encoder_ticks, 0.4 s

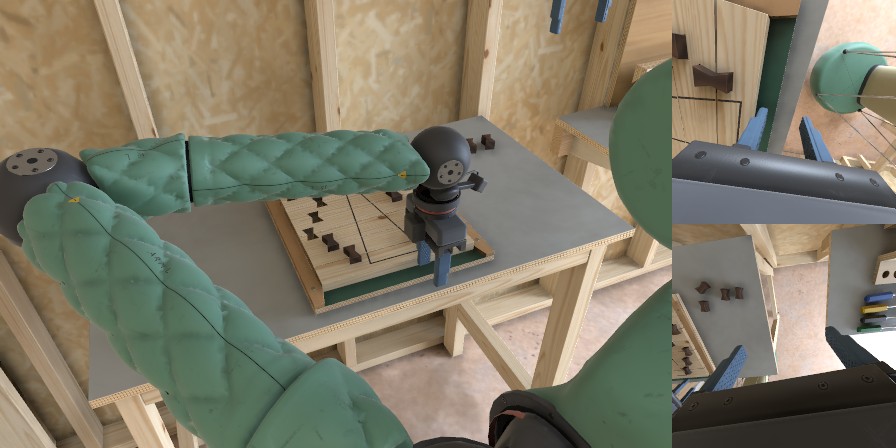R joints 134 64 -119 92 -72 101 -155, 744 -543 278, 0 0 -100, 0 -100 0, 110. L joints 102 27 -97 131 -83 82 6, 496 -37 39, 0 0 -100, -99 11 0, 46. Torso joints 526. Camera -42 360 641, 73 -32 -61, -44 -90 -6
3572,2773,697,3092,1232,3193,284,110,3209,2358,947,3538,1101,2983,2120,46,526

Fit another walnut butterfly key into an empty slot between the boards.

3573,2774,697,3093,1232,3193,285,110,3202,2359,942,3521,1093,2983,2103,46,526
